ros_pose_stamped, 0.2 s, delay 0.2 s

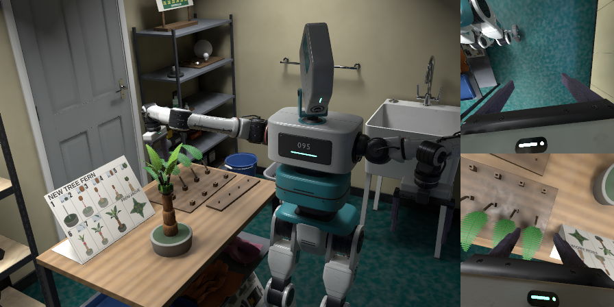R 103 -717 192, 1 11 -99, 99 12 2, 90. L 308 429 288, 0 0 -100, 0 100 0, 128. Base. Camera 1530 530 1069, -78 -47 -41, -50 86 -4
right_pose: {position: {x: 0.1030, y: -0.7166, z: 0.1921}, orientation: {x: -0.662, y: -0.747, z: -0.044, w: 0.035}}
right_gripper: {position: 0.0896}
left_pose: {position: {x: 0.3082, y: 0.4290, z: 0.2878}, orientation: {x: -0.001, y: 1.000, z: -0.001, w: 0.000}}
left_gripper: {position: 0.1280}
base: {forward: 0.0000, left: 0.0000, turn_left: 0.000}

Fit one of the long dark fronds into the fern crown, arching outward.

right_pose: {position: {x: 0.0946, y: -0.7240, z: 0.1722}, orientation: {x: -0.712, y: -0.700, z: -0.039, w: 0.040}}
left_pose: {position: {x: 0.3083, y: 0.4292, z: 0.2877}, orientation: {x: -0.001, y: 1.000, z: 0.000, w: 0.000}}
